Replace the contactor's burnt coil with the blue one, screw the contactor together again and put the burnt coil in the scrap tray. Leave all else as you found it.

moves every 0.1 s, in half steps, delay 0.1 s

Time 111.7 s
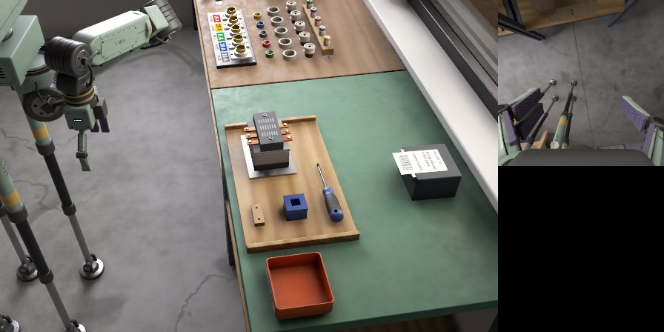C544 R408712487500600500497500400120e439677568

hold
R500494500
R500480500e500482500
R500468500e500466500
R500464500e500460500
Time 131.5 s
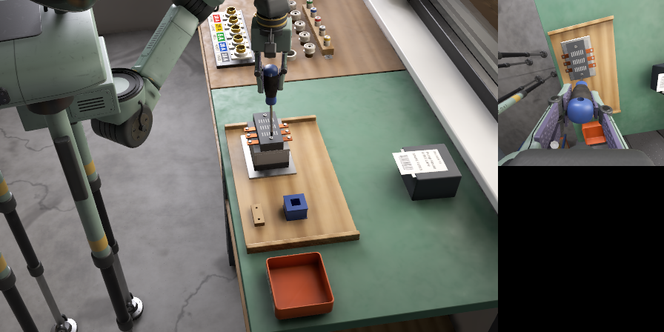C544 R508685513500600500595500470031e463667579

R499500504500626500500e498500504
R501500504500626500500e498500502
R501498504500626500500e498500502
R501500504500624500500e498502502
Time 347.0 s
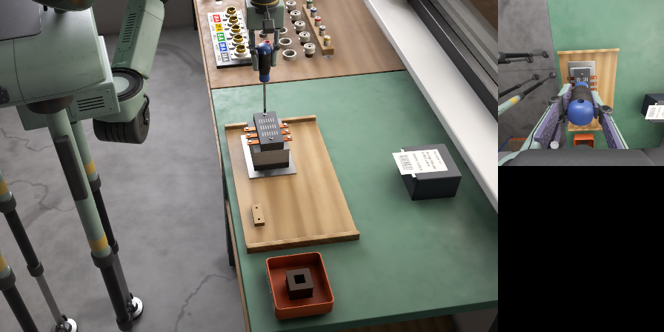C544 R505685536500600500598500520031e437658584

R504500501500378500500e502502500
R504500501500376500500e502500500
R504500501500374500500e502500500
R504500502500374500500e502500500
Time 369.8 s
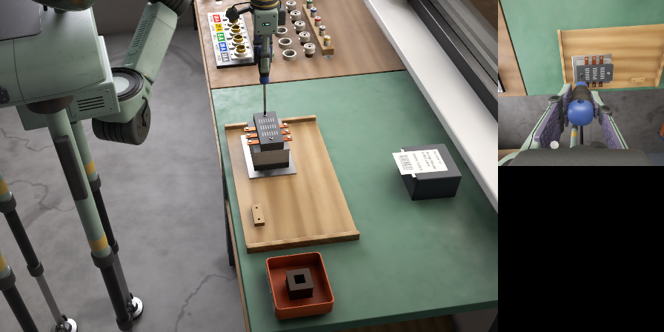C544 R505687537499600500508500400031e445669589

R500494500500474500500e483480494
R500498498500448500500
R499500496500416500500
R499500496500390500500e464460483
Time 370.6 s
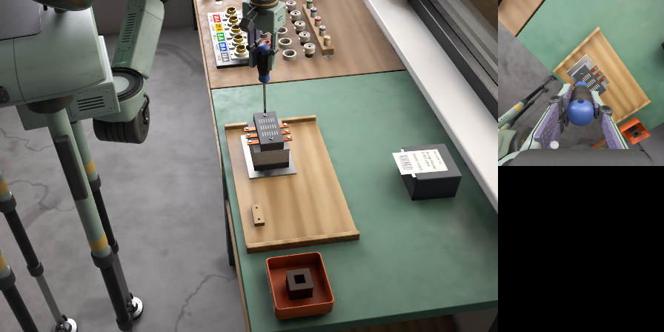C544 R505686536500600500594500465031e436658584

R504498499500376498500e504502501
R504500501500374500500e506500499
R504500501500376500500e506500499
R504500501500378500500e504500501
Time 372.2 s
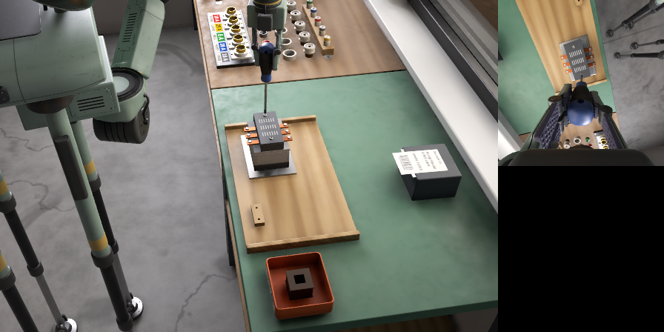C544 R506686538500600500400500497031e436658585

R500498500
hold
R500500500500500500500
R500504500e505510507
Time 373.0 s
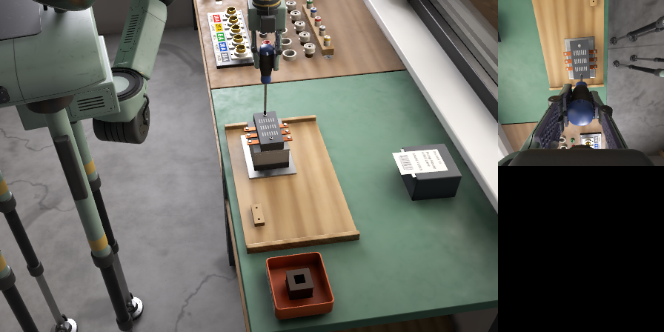C544 R506687538500600500400500498031e439661586

R502504498498604500500
R502504496498618502500e531534510
R502504496500620502500e512510502
R501504494500620500500e502502500
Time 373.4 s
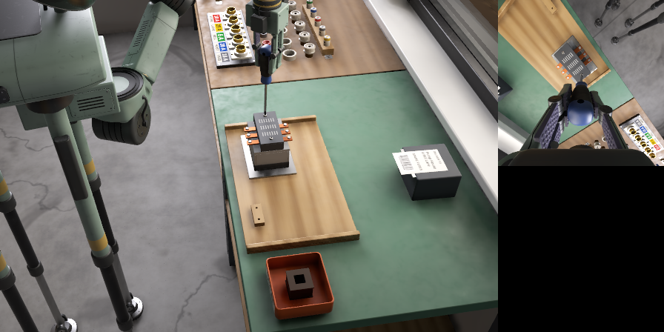C544 R506687537500600500421500561031e446669589

R499504496500620500500e502502500
R499504496500620502500e500502500
R498504498500620502500e500502502
R498504498500618500500e498502502
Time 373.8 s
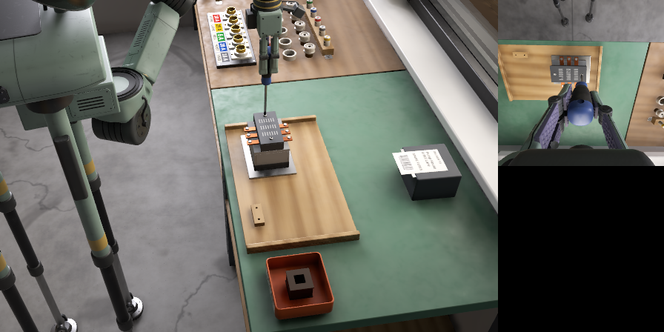C544 R506687536500600500507500600031e447669589

R496504498500618500500e498502502
R496504499500620500500e498502502
R496504499500622500500e496502503
R498504502500618500500e496502501
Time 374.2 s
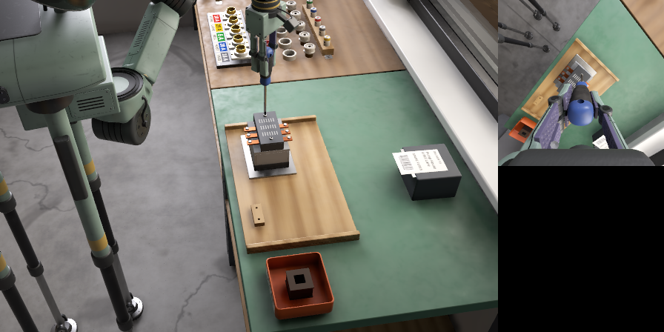C544 R505687535500600500573500569031e447669589

R498504502500620500500e496500501
R498504502500620500500e496500501
R498504502500616500500e496502503
R498504502500602500500e496502503
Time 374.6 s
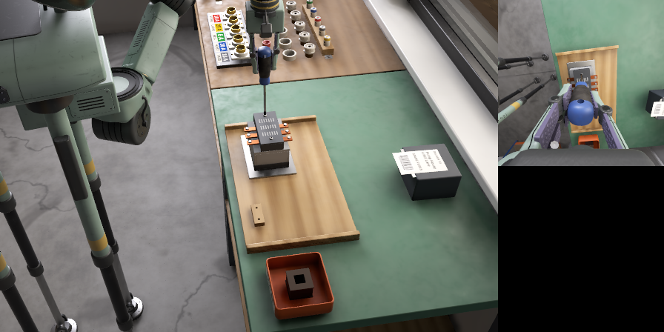C544 R505687536500600500600500492031e446669589

R500504502500582500500e496502503
R500504502500574500500e496502501
R500504502500570500500e498504502
R502504502500570500500e498504504
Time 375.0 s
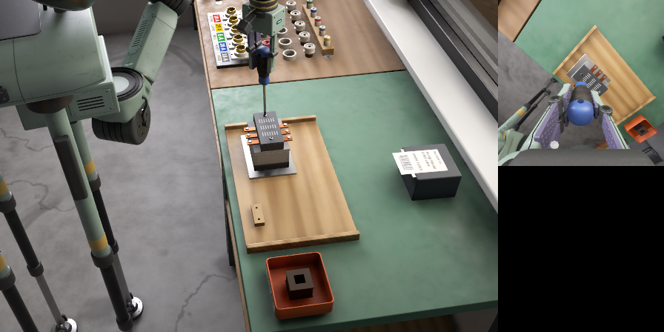C544 R504687536500600500575500434031e445669589

R502504502500572500500e498502504
R502504502498570500500e496502503
R502504502498570500500e496504503
R502504502500572500500e498504502
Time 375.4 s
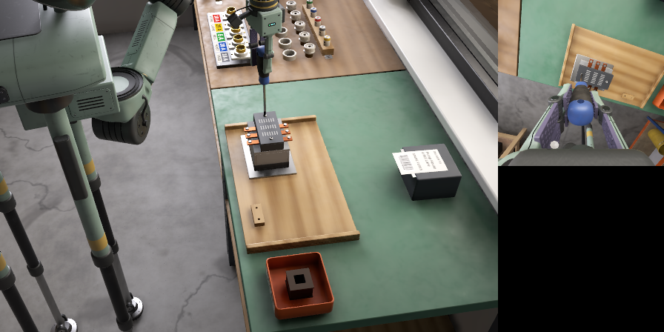C544 R504687537500600500536500407031e445669589

R502504502500572500500e500506502
R502504502500572500500e499506504
R502504502498568500500e499504504
R502504500498546500500
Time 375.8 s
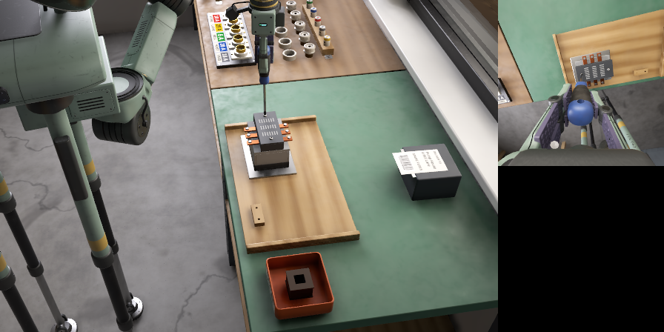C544 R505687537500600500488500401031e445669589

R502504500500520500500
hold
R500504500
R500504500500502500500
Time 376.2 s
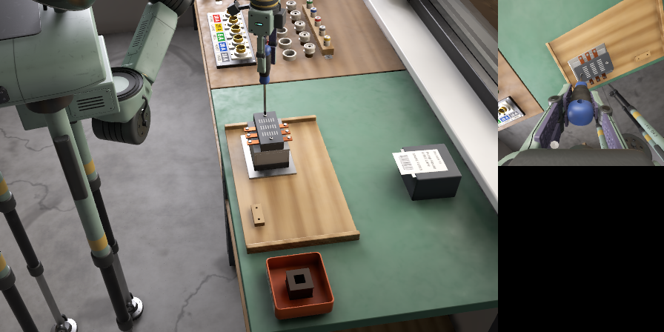C544 R505687537500600500469500405031e445669590

R500502500500492500500
R500500498500482500500
R500496498500484500500e486486496
R500492500
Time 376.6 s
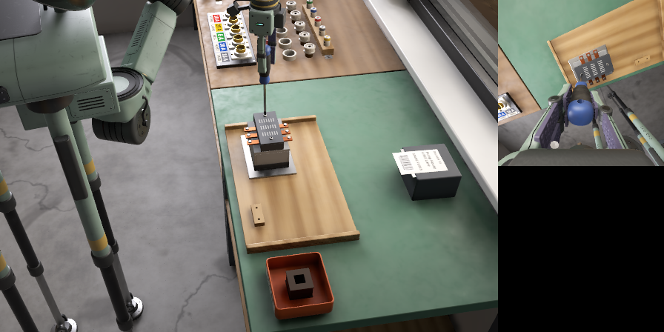C544 R505687537500600500477500403031e445669589

R500486500
R500486500498498500500
R502488498500490500500
R506492497500480500500
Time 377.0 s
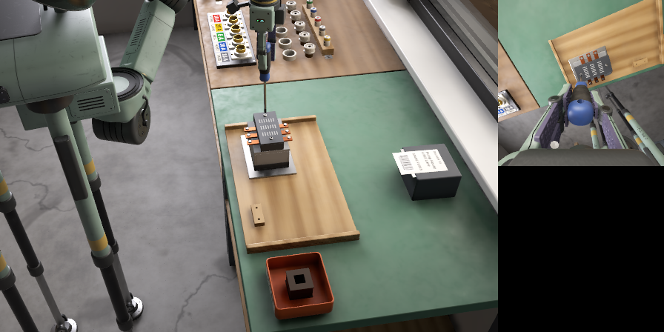C544 R505684537500600500481500402031e444666588

R515492492500462500500
R526490489500442500500e491458475
R536492484500420498500e502458468
R541496481500404498500e523478475
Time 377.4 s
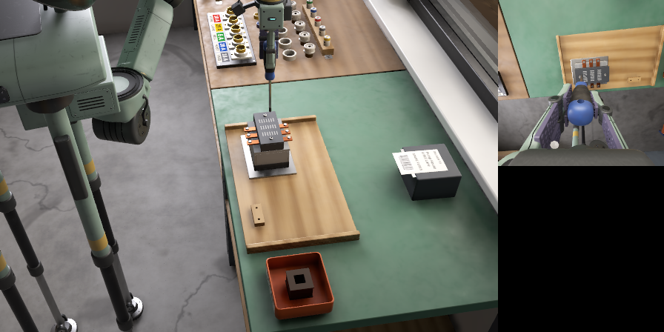C544 R509683536499600500511500401031e443661585

R547498480500392498500e543496479
R549500478500390498500e551502480
R552508474502394498500e553504477
R554520469506400497500e558504471
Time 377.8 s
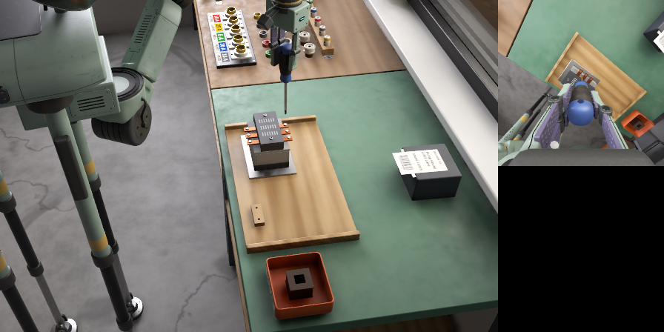C544 R519683531500600501577500437031e450658580

R562540457515414496500e567506462
R565556448521428495500e579506452
R566566444525440495500e580508442
R559566447525448495500e577508437
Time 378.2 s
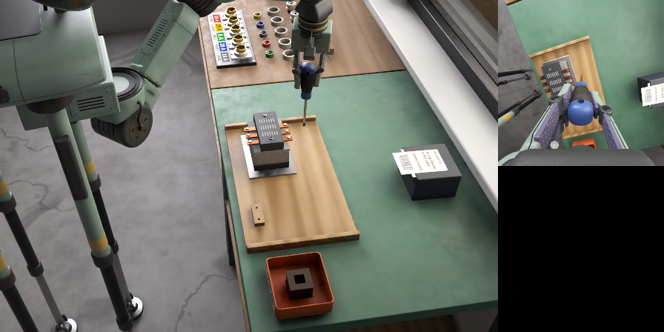C544 R533693520498599515600502496031e469660568

R542564453525464495500e562508441
R526564457525480497500
R511562463522494501500
R506558467520498503500
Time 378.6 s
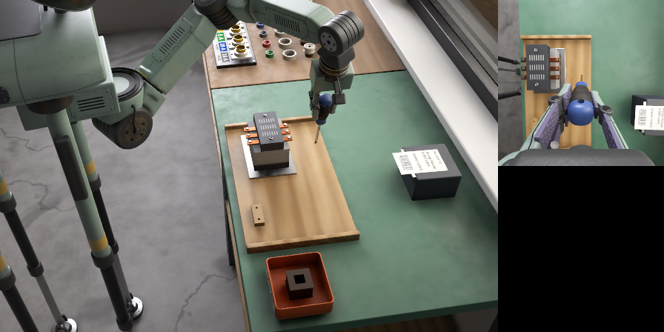C544 R540707511496595532599500514031e481661557

R504550466514500502500
R504538466508500501500
R505528462
R506526456498500500500
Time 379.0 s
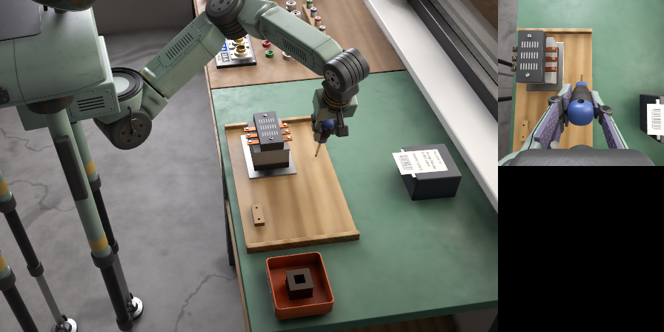C544 R540715505495592539599500514031e485663552

R508538440486502498500
R509548433476500497500
R509556431470500496500
R509562433466500496500
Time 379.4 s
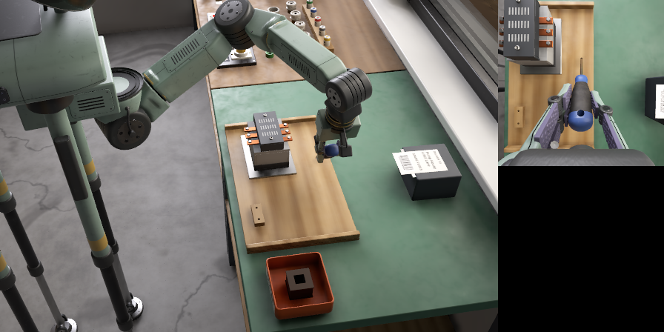C544 R542725491496596528599500514031e492670547

R509566443466500496500
R508566453468500496500
R505558464472500496500
R503548474478500497500
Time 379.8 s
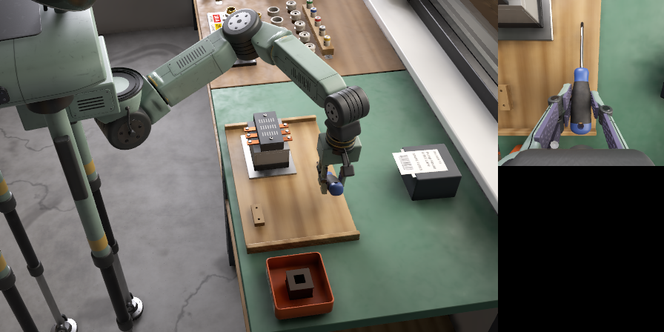C544 R544736482498599510599500514031e494677550

R502540482484500498500
R502538488490500499500
R501532492
R501526496
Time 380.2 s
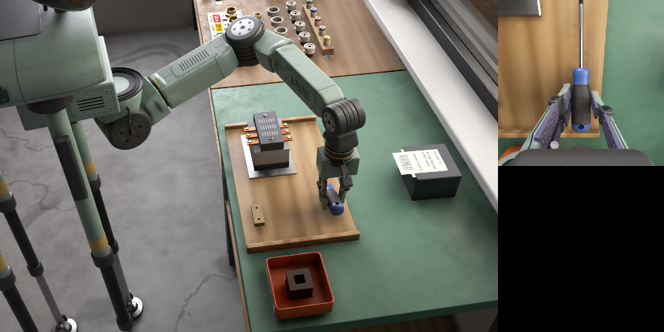C544 R544745478500600502599500513031e495683553

hold
R500506498
hold
hold
R500502500498500500517
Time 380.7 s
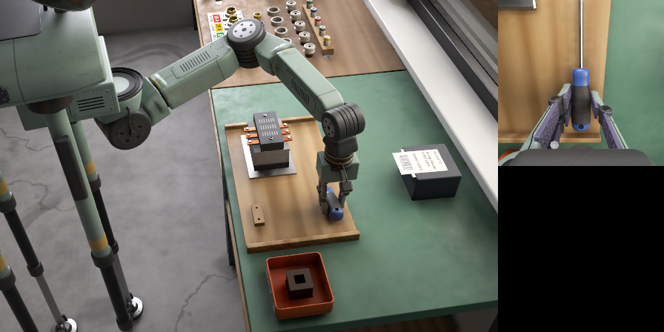C544 R544747478500600501599500514030e496685553

hold
R500500500
hold
hold
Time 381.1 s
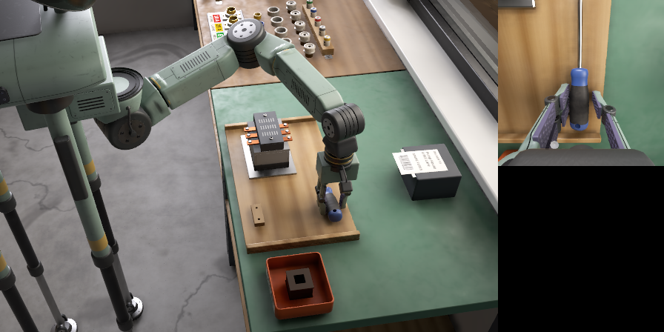C544 R544747478500600501599500513042e496685554

hold
hold
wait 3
R500490500
R500474500
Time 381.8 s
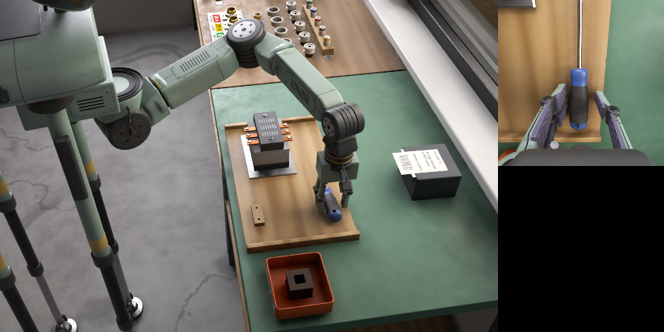C544 R544747478500600501599500514047e496685554

R498448500
R494428499500500500540
R480416495500500500540
R463412491500500500540e490480503
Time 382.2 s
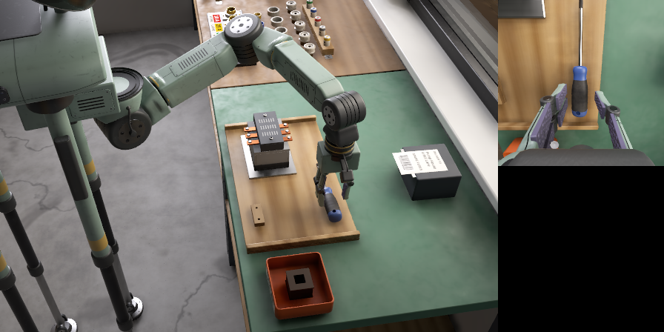C544 R543735478500600500599500513051e493678553

R443420487500500500540e489484507
R431430485500500500537e485476506
R429440485e481468504
R437450486e482470502
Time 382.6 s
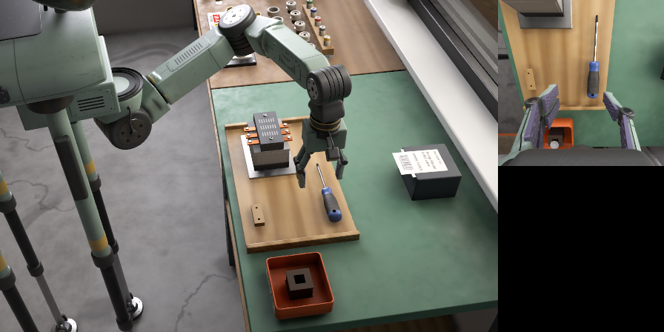C544 R533721475501600500599499513080e491675554

R453464490
R469478492
R486490496
hold
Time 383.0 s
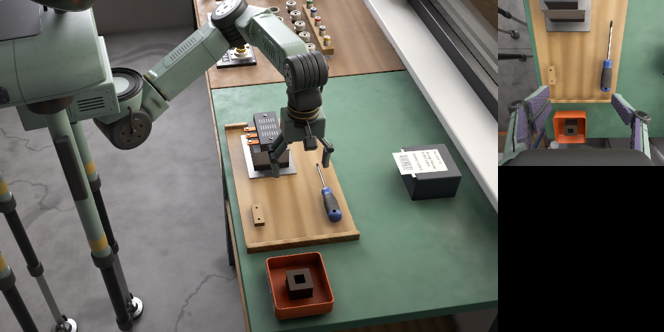C544 R523712473501600500599499513099e488670555

hold
hold
hold
hold
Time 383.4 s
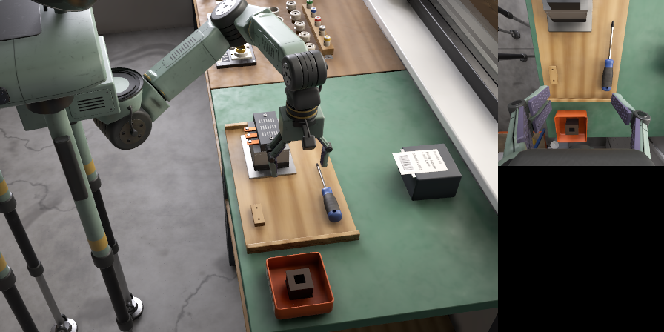C544 R522712473500600500599500513099e488670554

hold
hold
hold
hold
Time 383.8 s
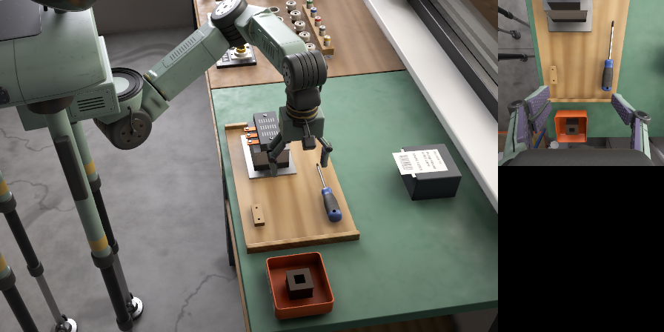C544 R522712473500600500599500513099e488670554

done
